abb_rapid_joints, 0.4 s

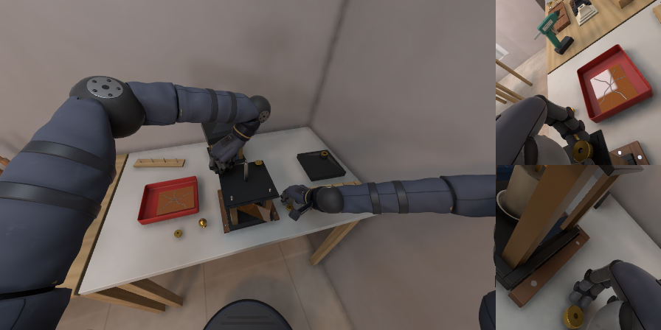R joints 89 52 -123 120 27 -42 74, 479 -163 16, 4 -1 -100, 89 46 3, 34, tips 15 22 125, 24 71 125, 6 71 125, -10 40 66, -21 39 59. L joints 107 3 -117 70 111 -109 173, 531 77 182, 1 0 -100, 39 -92 0, 18, tips 16 -31 124, 24 -63 125, 6 -64 125, -10 -43 56, -22 -42 51. Torso joints 695. Base. Head 0 45. Camera 132 0 590, 71 0 -70, 0 -100 0
T_ROB_R: MoveAbsJ [89.2,51.8,-123.1,119.6,27.3,-41.8,73.6], vmax, fine, tool0;
T_ROB_R: g_MoveTo 33.8;
T_ROB_R: Set_thumb [15.0,22.1,124.7];
T_ROB_R: Set_index [24.2,70.8,125.2];
T_ROB_R: Set_middle [5.9,70.9,125.5];
T_ROB_R: Set_ring [-10.0,40.3,66.2];
T_ROB_R: Set_little [-21.3,39.0,59.3];
T_ROB_L: MoveAbsJ [106.8,2.7,-117.2,70.1,110.8,-109.0,172.6], vmax, fine, tool0;
T_ROB_L: g_MoveTo 18.0;
T_ROB_L: Set_thumb [15.6,-30.5,124.2];
T_ROB_L: Set_index [24.1,-63.3,124.6];
T_ROB_L: Set_middle [6.0,-63.7,124.5];
T_ROB_L: Set_ring [-9.7,-42.9,55.9];
T_ROB_L: Set_little [-21.9,-41.5,51.2];
Set_torso [695.4];
Set_base [0.0,0.0,0.0];
Set_head [0.1,44.8];

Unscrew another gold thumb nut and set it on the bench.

T_ROB_R: MoveAbsJ [88.6,51.9,-123.0,119.5,26.5,-41.8,73.9], vmax, fine, tool0;
T_ROB_R: g_MoveTo 35.3;
T_ROB_R: Set_thumb [14.4,20.1,125.1];
T_ROB_R: Set_index [24.1,71.5,125.1];
T_ROB_R: Set_middle [5.9,70.1,125.4];
T_ROB_R: Set_ring [-10.0,40.3,66.3];
T_ROB_R: Set_little [-21.0,39.0,59.3];
T_ROB_L: MoveAbsJ [108.3,2.2,-119.2,70.3,112.5,-107.8,171.5], vmax, fine, tool0;
T_ROB_L: g_MoveTo 3.0;
T_ROB_L: Set_thumb [15.6,-47.4,118.7];
T_ROB_L: Set_index [23.0,-58.6,122.8];
T_ROB_L: Set_middle [5.7,-58.1,122.2];
T_ROB_L: Set_ring [-9.8,-43.1,55.8];
T_ROB_L: Set_little [-21.6,-41.5,51.2];
Set_head [0.1,44.9];
